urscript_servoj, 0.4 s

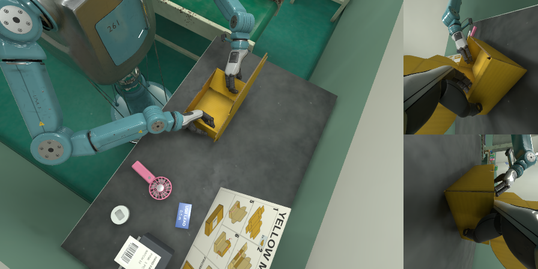R joints 44 43 -64 106 27 -31 -28, 534 -113 831, 70 -4 -71, 12 99 6, 6, tips 17 42 124, 21 62 124, 4 64 125. L joints 43 35 -43 97 69 -51 -60, 542 110 861, 47 -11 -88, -5 99 -15, 37, tips 15 -21 124, 21 -74 126, 4 -73 125. Torso joints 295. Base. Camera 635 -367 1581, -14 30 -94, 86 51 4
servoj([0.7680, 0.7428, -1.1155, 1.8497, 0.4775, -0.5493, -0.4925]) # right
rq_move(240) # right
set_thumb([0.017, 0.042, 0.124]) # right
set_index([0.021, 0.062, 0.124]) # right
set_middle([0.004, 0.064, 0.125]) # right
servoj([0.7431, 0.6132, -0.7562, 1.6968, 1.1996, -0.8906, -1.0550]) # left
rq_move(157) # left
set_thumb([0.015, -0.021, 0.124]) # left
set_index([0.021, -0.074, 0.126]) # left
set_middle([0.004, -0.073, 0.125]) # left
set_torso([0.295])
set_base([0.000, 0.000, 0.0000])

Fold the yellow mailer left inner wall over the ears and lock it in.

servoj([0.7367, 0.7348, -1.1063, 1.8389, 0.4218, -0.5295, -0.4922]) # right
rq_move(255) # right
set_thumb([0.017, 0.055, 0.118]) # right
set_index([0.020, 0.058, 0.123]) # right
set_middle([0.004, 0.059, 0.123]) # right
servoj([0.7661, 0.5922, -0.8011, 1.6971, 1.0880, -0.9247, -1.0002]) # left
rq_move(159) # left
set_index([0.021, -0.073, 0.125]) # left
set_middle([0.005, -0.072, 0.125]) # left
set_base([0.000, 0.000, 0.0001])
